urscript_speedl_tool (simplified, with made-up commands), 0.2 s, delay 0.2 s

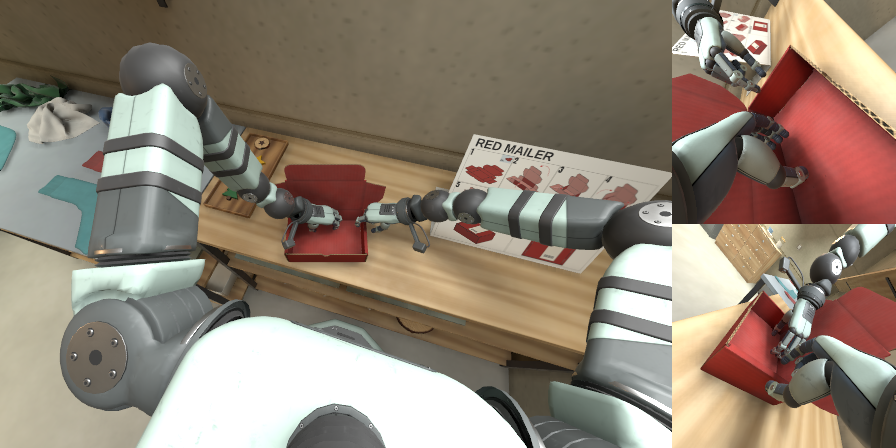R 90 604 307, -21 98 5, -94 -21 27, 16, tips 13 25 103, 13 70 105, 6 37 57, -8 34 50. L -37 648 330, -3 99 11, -98 0 -20, 48, tips 13 -12 104, 18 -71 105, 3 -74 105, -11 -71 102. Base. Head 18 62. Camera 1462, 0 88 47, 100 0 0

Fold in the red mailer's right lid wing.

right: speedl(in_tool([-0.002, -0.045, -0.026, -0.07, 0.24, 0.63]), a=5)
right: rq_move(177)
right: set_thumb([0.000, 0.000, 0.000])
right: set_index([0.000, -0.014, 0.000])
right: set_middle([0.000, 0.000, 0.000])
right: set_ring([0.000, 0.001, 0.006])
left: speedl(in_tool([-0.001, 0.002, 0.000, 0.00, 0.00, 0.00]), a=5)
left: rq_move(98)
left: set_thumb([0.000, 0.000, 0.000])
left: set_index([0.000, 0.000, 0.000])
left: set_middle([0.000, 0.000, 0.000])
left: set_ring([0.000, 0.000, 0.000])
set_base([0.000, 0.000, 0.00])
set_head([0.00, 0.00])
